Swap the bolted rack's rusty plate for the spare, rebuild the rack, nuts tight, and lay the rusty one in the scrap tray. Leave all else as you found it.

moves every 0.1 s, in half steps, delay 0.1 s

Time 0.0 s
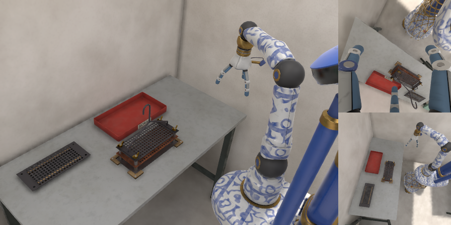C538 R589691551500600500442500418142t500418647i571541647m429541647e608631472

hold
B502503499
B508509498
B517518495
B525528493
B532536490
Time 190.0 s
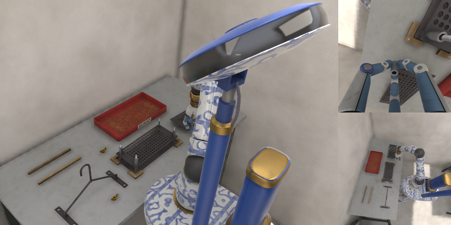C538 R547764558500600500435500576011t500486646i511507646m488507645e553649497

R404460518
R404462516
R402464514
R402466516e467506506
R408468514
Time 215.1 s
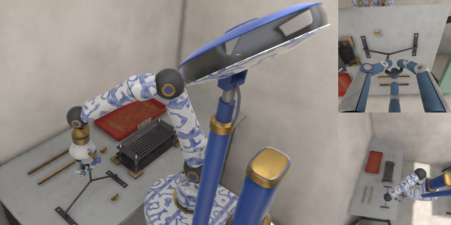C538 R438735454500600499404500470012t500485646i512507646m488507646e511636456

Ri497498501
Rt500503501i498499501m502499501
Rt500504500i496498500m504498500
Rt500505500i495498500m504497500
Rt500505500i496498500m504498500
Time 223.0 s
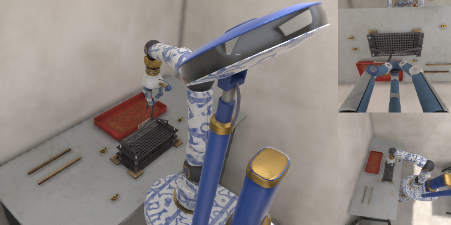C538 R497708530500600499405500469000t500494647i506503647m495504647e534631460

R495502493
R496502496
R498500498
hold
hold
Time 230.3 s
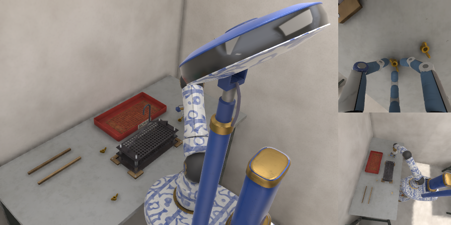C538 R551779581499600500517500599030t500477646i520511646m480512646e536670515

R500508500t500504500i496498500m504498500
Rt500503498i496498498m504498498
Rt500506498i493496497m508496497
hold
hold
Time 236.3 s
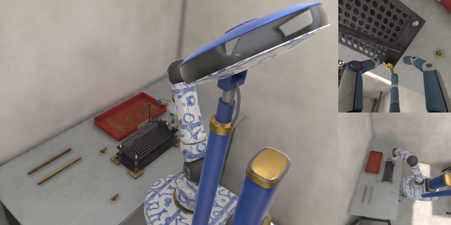C538 R526757553496600496565505576050t500464647i527515647m473516646e522645489

R527508545480500516500t500505499
R542508525484500514500t500505499
R548506499489500511500
R541502474t500506499
R523500458498500502500
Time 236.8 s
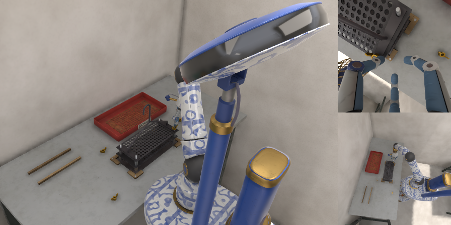C538 R534759559484597482563524574048t500468646i527516647m472516646e529655503

R497500453
R474500461
R460500482t500497501
R453500503t500495501
R463500528t500494502
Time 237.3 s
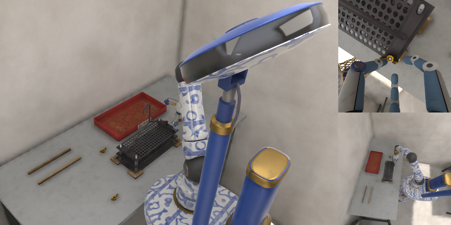C538 R530759550484597481563524574045t500473646i527516647m472516646e529650498

R477502544t500495501
R505502547
R528500539
R544500517
R547500495t500504499
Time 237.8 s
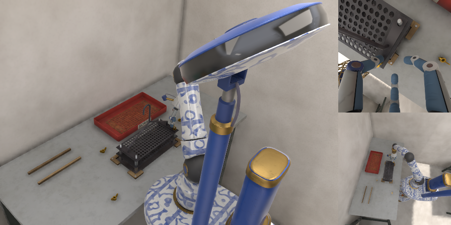C538 R530759560484597481563525574051t500463647i527516647m472516646e528656503

R537500472t500505499
R521500456t500505499
R493500453500500500500
R472500463
R458500483t500497501
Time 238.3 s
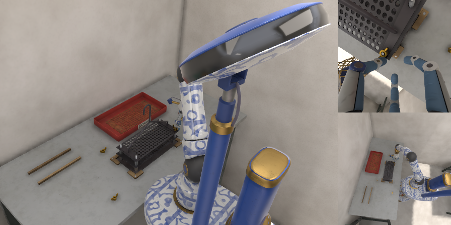C538 R534759552484597482563524574045t500472645i527516647m472516646e531652500

R451500505t500495502
R460500532t500494502
R481502546
R509502545
R531500533
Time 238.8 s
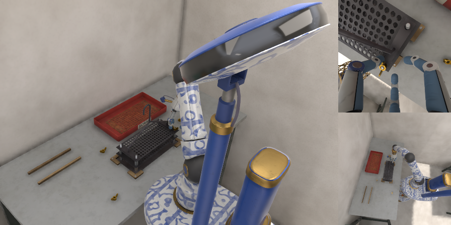C538 R527760557484597481563525574050t500465648i527516647m472516646e527654501

R543500513t500503499
R545500491t500504498
R534500467t500505498
R515500453t500504499
R489500455t500502500
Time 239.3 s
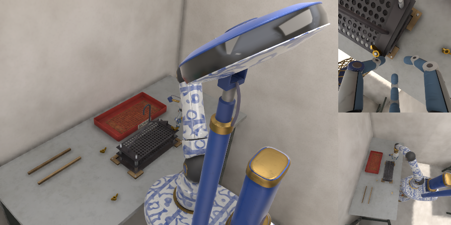C538 R536760556484597482563524573047t500469646i527516647m472516646e531654502

R467500466
R455500489t500498501
R453500511t500496501
R464500534t500495501
R485502547
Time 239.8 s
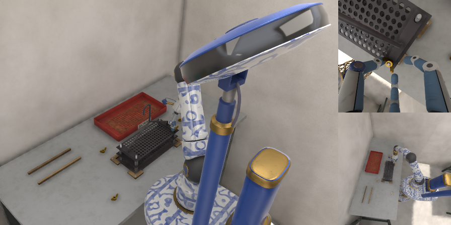C538 R528760552484597481563525574047t500469646i527516647m472516646e528651498

R513500544
R535500532
R545500509
R546500487t500504499
R530500467t500505499
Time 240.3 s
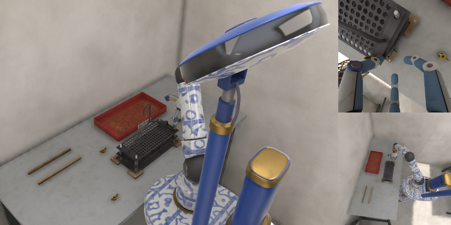C538 R533760559484597482563525574050t500464647i527516647m472516646e530656504

R511500455t500504499
R485500456
R465500468t500499501
R457496491507498495500
R459494512513500487500t500495502
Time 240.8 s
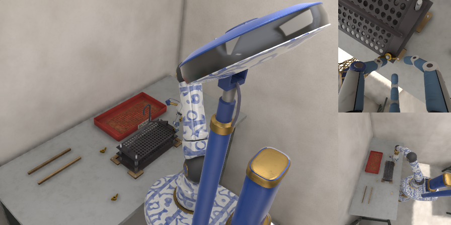C538 R532760551484597482563524574045t500472646i527516647m472516646e530651499

R471492507518500484500t500496501
R487494493518500484500t500500501i498498500m502499500
R494492485518500486500t500501500i496497500m504498500
R489494487515500488500i496497500
R489498491511500491500i495498500m504498500
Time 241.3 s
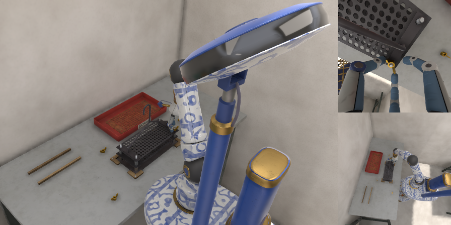C538 R527759550497600497565504576044t500469647i525514647m475515646e523646490

R491500493i496498500m504498500
R496502496m504498500
Rt500504499i497498499m502498499
Rt500508498i493496497m506496498
Rt500511497i490494495m509494496
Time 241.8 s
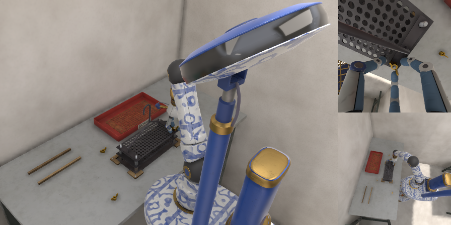C538 R526759549500600500565500576034t500471647i520511646m479512646e522644487

Rt500509497i491495496m509495496
Rt500506498i494496498m507496497
Rt500504499i496497499m506498498
Rt500496503i509505504m494505503
R498498500500502500500t500493503i507505504m497504504
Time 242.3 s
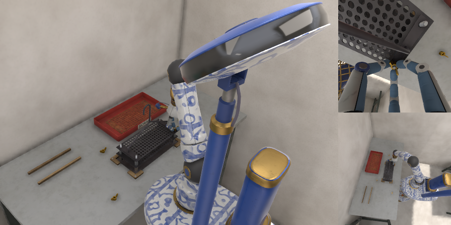C538 R526759549500600500565500576015t500482644i512506643m486506643e522644487

R500500500500506500500i505504503m500502503
R502500500500510500500
Rm505498500
Rt500501500i499499500m502499499
Rt500504499i495497498m505497497
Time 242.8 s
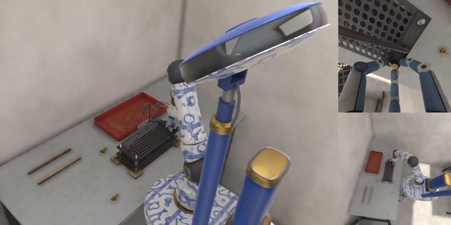C538 R526759549500600500569500573026t500475646i518511647m485509647e521644487

R500500500500504500500t500507498i491494496m509495495
R500500500500522500500t500508497i490494495m510495495
R498500500500544500500
R498498500500570500500t500505498i493496497m509496496
R498498502500588500500e468510497
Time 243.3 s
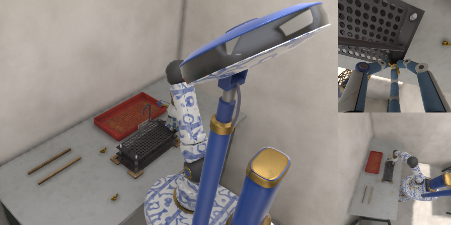C538 R526759549500600500583500556014t500481645i512507644m489506645e520644487

R498498502500596500500
R498498502500596500500
R498498504502580500500
R498498504502560500500
R500500504500536500500
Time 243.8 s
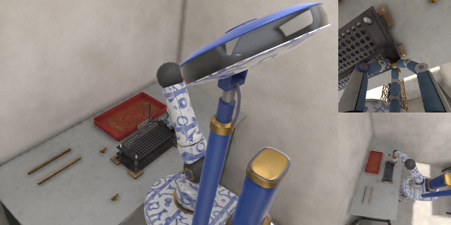C538 R526759548499600500598501482014t500481645i513506645m490507645e513647486

hold
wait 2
Rt500503499i495498497m503497498
R500494504t500499501i501502500m495501501
R502474504t500493502i508506502m488506502
R503446506502496500500t500492502i509506502m487506502
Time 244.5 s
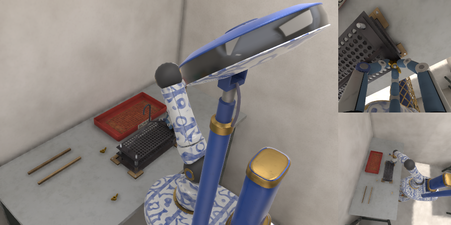C538 R526759548499600499596501472015t500481645i514507645m489507645e511647486

R513418511502482500500t500494500m491505501
R524402519500466500500m496502500
R533402534498454500500t500500499i501501500
R539410548498444500500t500501500
R543436569498436498500
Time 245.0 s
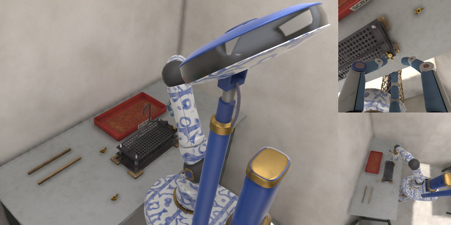C538 R530738553499600500600501494037t500473646i523513647m478513646e518641480

R543466587500432500500
R532514592500428500500
R523554587500426500500
R510582577500426500500
R501594566502428500500
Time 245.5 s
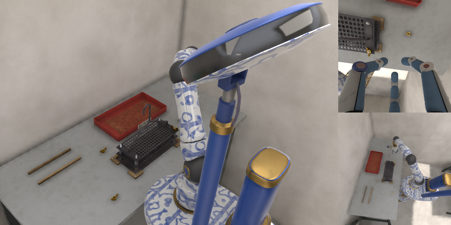C538 R539734574500600499585501553036t500474646i522513647m477513646e524651497

R496602558502430500500
R491602549502436502500
R489606545502442502500
R488604539502450500500
R487586529502464500500
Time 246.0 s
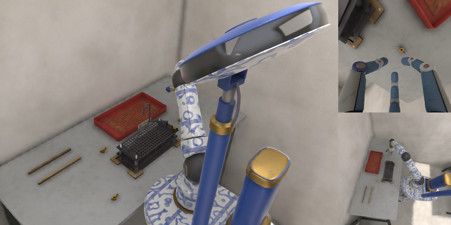C538 R538760589500600499540501592036t500474646i522513647m477513646e528669513

R490562519502476500500
R493534509
hold
hold
hold
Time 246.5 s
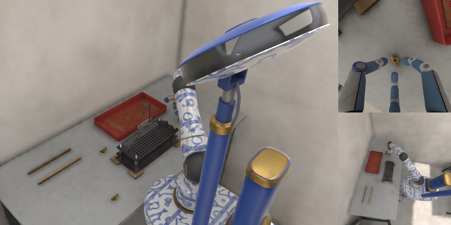C538 R536773593500600500521500598036t500474646i522513647m477513646e529679519

hold
hold
hold
R500514502i499499499
R500528504t500504499i494497498m505497499
R500534504t500502500i498499500m501499500
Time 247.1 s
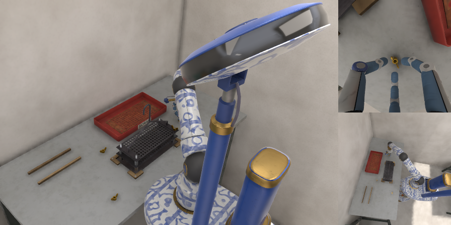C538 R536775593500600500522500598035t500474646i522513646m477513646e529679519

R500532500t500504500i497498500m504498500
R500522498t500503501i497498501m503498501
Rt500504500
Rt500501499i498499499m502499499
Rt500505498i494496497m507496497
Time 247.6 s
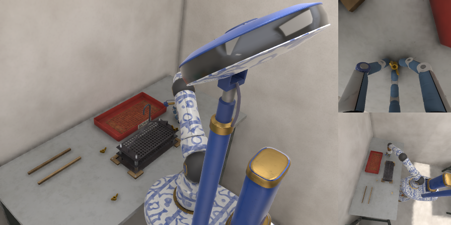C538 R536781594500600500522500598024t500480646i517510647m482510647e529683521

Rt500506498i493496497m508496497
Rt500505499m506497498
hold
hold
Rt500502500m503498499
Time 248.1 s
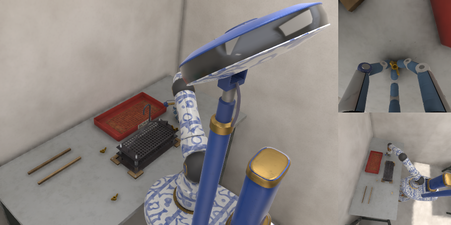C538 R536781594500600500522500598014t500485645i513507645m487507645e529683521

Ri496498499
Rt500502499i495498498
Rt500503499i495497498m504499499
R500488500
R500470500m505499498
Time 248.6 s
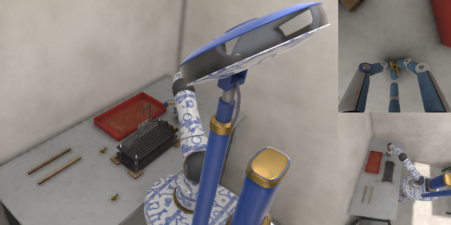C538 R536781594500600500522500598013t500485645i513507645m487506645e529683521

R491448491
R477430475
R460422461500502500500
R447428450500504500500i494498498
R438436441498504500500m504500499e460434445
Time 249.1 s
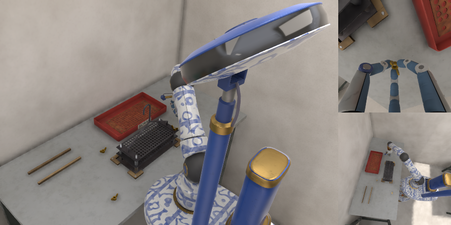C538 R530765588500600501523499597013t500485645i513507645m488506645e526672515

R434446437498504500500e460440441
R431454434i494497497e464446440
R431462432498504500500m505499498
R438472439
R449482450
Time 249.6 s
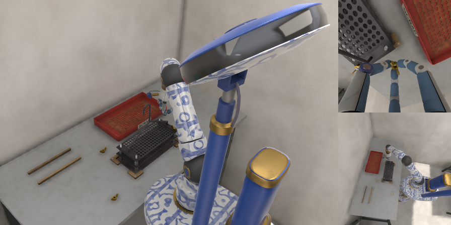C538 R512753571500600501526499597013t500486645i513507646m488507645e517656499

R467492468
R485498486t500502499
R496498498
hold
hold
